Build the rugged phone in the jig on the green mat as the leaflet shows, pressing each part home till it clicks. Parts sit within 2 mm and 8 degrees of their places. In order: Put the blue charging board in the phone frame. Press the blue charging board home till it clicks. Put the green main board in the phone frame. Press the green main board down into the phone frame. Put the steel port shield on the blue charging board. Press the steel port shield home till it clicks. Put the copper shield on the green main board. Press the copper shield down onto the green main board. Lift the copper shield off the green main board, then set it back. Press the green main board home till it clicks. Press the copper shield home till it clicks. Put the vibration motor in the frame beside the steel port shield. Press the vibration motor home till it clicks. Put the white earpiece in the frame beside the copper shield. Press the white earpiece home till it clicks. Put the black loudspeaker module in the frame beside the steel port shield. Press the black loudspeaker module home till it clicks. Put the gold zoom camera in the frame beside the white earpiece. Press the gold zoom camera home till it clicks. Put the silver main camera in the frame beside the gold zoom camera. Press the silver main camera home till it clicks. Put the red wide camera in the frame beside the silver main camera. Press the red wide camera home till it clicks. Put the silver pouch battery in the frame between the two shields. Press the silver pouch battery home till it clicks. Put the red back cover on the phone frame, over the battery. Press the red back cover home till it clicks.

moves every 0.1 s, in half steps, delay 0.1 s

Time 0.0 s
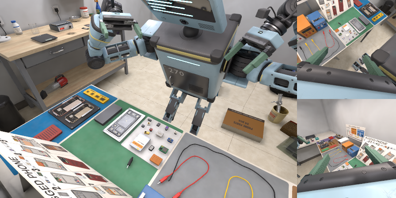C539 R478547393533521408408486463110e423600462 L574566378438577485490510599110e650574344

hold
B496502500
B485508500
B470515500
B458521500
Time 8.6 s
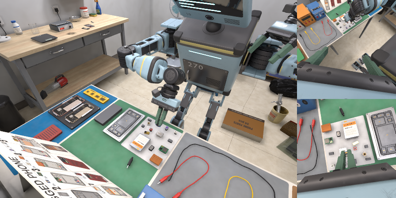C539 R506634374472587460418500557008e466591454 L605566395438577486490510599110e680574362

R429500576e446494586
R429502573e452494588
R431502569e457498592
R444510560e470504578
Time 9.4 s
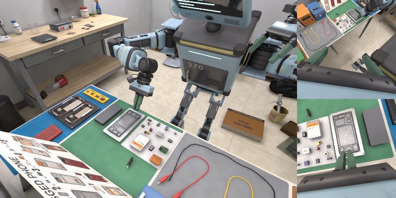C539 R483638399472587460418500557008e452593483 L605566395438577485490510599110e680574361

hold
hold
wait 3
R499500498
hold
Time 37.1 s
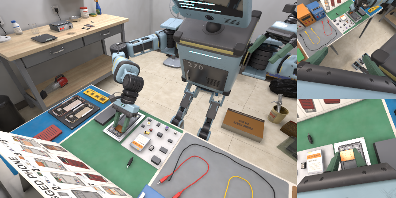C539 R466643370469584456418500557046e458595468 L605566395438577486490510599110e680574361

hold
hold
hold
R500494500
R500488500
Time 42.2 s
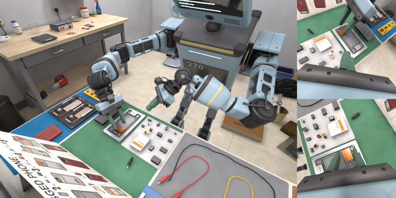C539 R468638370538586466434500425040e460595464 L494627383432573488483500598000e598610362

R501508502501482502500 L458532500
R500512500 L474520499
R500510500 L487510499
hold
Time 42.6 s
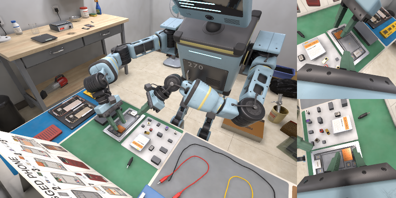C539 R468639371541587471443500418040e461596462 L486633383432572488483500598000e594612365

hold
hold
R501508502
R501516502
R501520502 L490506497
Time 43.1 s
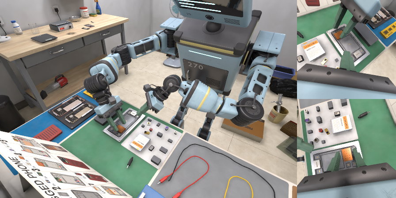C539 R469641371541587471442500418040e461597463 L486633383432572488483500598000e594612365

R500516500 L477514492
L463520490
R499504498500500500485 L457524489
L459524490
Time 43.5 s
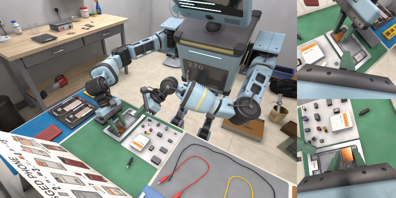C539 R469643371541587471442500418040e461598462 L480636381432572488483500598000e590612368

R500500500 L465520493
L474516494
L479514495
L486516498
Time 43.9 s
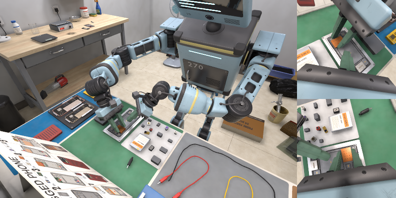C539 R468643371541587471442500418030e461598462 L474641379432572488482500598000e585612372

R500500500500500500490 L492516499
L496518498
L499520498
L500526497
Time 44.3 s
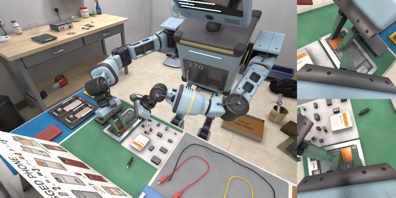C539 R468643371540587471442500418030e461598462 L472643379431571488483500598000e585613373

L500532497
hold
L500534497
hold
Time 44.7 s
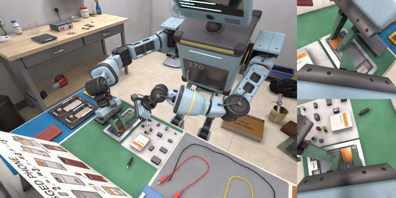C539 R468643371540587471442500418030e461598462 L472643379430570488483500599000e585614372

hold
R502496499
R502490499
R502486499
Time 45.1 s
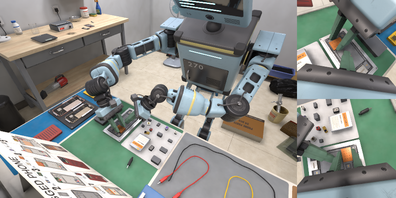C539 R469643371541587471442500418030e461597462 L471643379429569488483500599000e585614372

R500488500
R497490500
R496490498
R496490498
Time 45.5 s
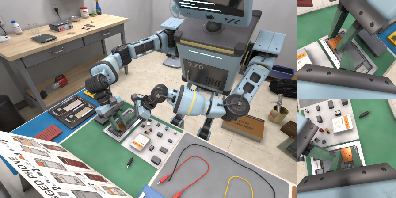C539 R469640371540587471442500418030e461596463 L472643379429569488483500599000e585614372

R498492497e498488501
R498496497
hold
hold
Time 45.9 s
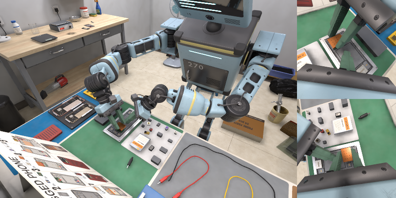C539 R469638371540587471442500418030e461595462 L472643379429569488483500599000e585614372

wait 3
R496506498
hold
R496504498
hold
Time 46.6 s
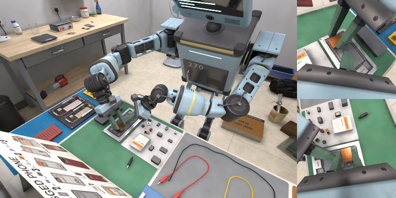C539 R469639371540587471442500418030e461595462 L472643379429569488483500599000e585614372

hold
R491496501
R483490507 L502532496
R471490518 L502522496
R460494526 L504510495
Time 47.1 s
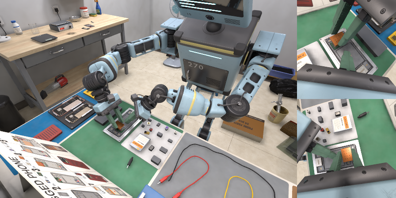C539 R466637373540587471442500418030e460594464 L472643379430570488483500599000e585614372

R449498532 L504494495
R450500533 L504478492501500494500
R461502528 L499470481501496492500
R477502519 L493478470502494486500
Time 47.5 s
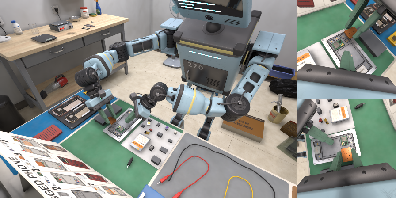C539 R456637379541587471442500418030e457594469 L472639377433573488482500598000e584610372

R489502508 L490490468504494485500
L491498474503494488500
L495500486
hold
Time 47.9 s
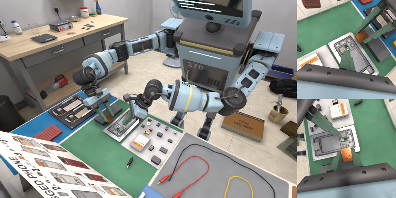C539 R454637380541587471442500418030e457594469 L470638372440579487478499598000e579606374

hold
L500500500
L500500500499500498500
R501500502
L500500500500500500500
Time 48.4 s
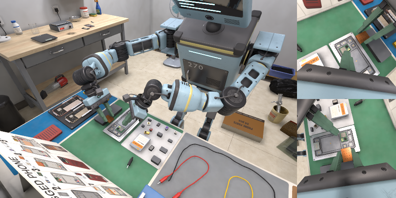C539 R454637380541587471442500418030e457594469 L470638372440579487478500598000e579605374

R501500502
hold
hold
hold
L492504496
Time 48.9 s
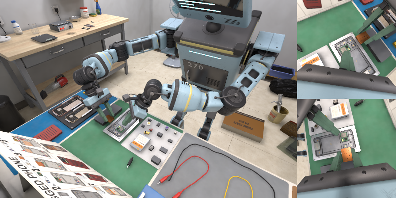C539 R455637381541587471442500418030e457594470 L470638372440579487478500598000e579605374

L481508491
L472508485
L471510484
L480516490
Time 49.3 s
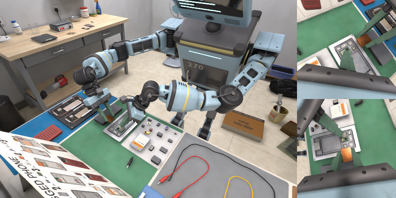C539 R455637381541587471442500418030e457594470 L466639370440579487478500598000e575604379

L492520496
L499520498
L500520500
L502526499
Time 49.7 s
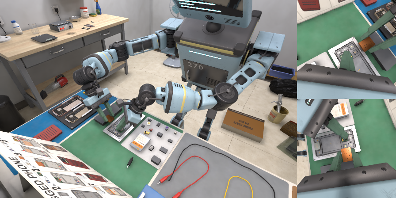C539 R455636381541587471442500418030e457594470 L464641369439578486478500598000e574605380

L502532499
L502540499
L502542499
L500544497
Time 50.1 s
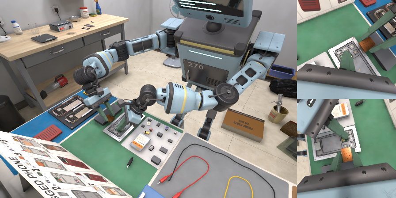C539 R455636381540587471442500418030e457594470 L464642369438577486478500598000e575606380

hold
hold
L500532497
L500518497
L500496497
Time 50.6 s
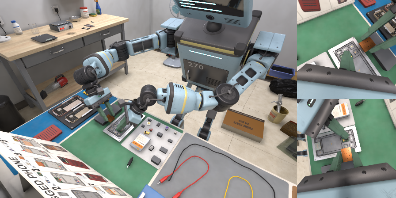C539 R455637381540587471442500418030e457594470 L464642369438577486478500598000e574605379

L503472498
L516452498
L534448500
L561456496
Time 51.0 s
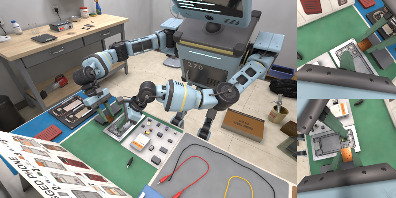C539 R455637381541587471442500418030e457594470 L467635368440579487478500598000e577602376

L583462495
L599464493
L604462494
L606462493
